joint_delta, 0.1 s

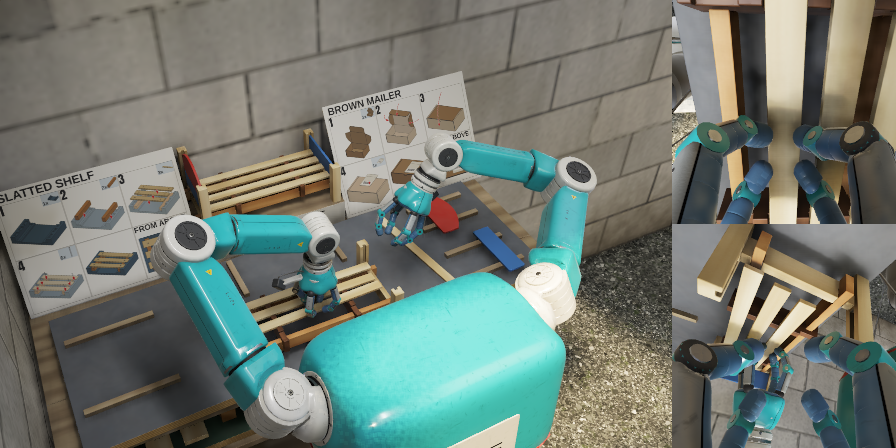R joints 78 68 -47 117 120 -74 -91, 386 -135 206, -6 59 -81, -92 27 27, 41, tips 0 -27 123, 27 0 124, 0 27 123, -28 0 124. L joints 118 41 -95 115 -71 70 136, 364 63 103, 5 3 -100, 71 70 6, 25, tips 0 18 121, 19 0 122, 0 -20 122, -19 0 122. Torso joints 349. Base. Camera -638 501 1293, 68 -33 -66, -45 -89 -2

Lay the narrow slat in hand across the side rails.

R500500500500500500500501t500499500i501500500m500500500r499500500 L499500500504498498502485t500492496i487500494m500514493r514500493
